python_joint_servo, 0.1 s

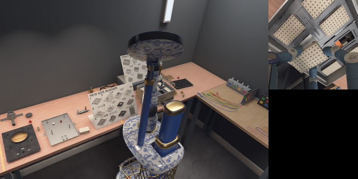R joints 12 9 -35 114 2 51 23, 344 -295 167, 6 -14 -99, 32 -93 15, 47, tips 0 -33 146, 27 15 146, -27 15 147. Torso joints 511. Base. Camera -814 814 1202, 66 -49 -57, -55 -83 8
arm.servo_j([0.206, 0.150, -0.612, 1.986, 0.040, 0.892, 0.407])
arm.gripper.move(0.047)
arm.move_thumb(0.000, -0.033, 0.146)
arm.move_index(0.027, 0.015, 0.146)
arm.move_middle(-0.027, 0.015, 0.147)
torso.move(0.511)
base.move(0.000, 0.000, 0.000)

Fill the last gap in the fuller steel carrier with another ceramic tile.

arm.servo_j([0.215, 0.179, -0.603, 2.016, 0.052, 0.839, 0.365])
arm.gripper.move(0.033)
arm.move_thumb(0.000, -0.024, 0.144)
arm.move_index(0.017, 0.009, 0.143)
arm.move_middle(-0.017, 0.009, 0.143)
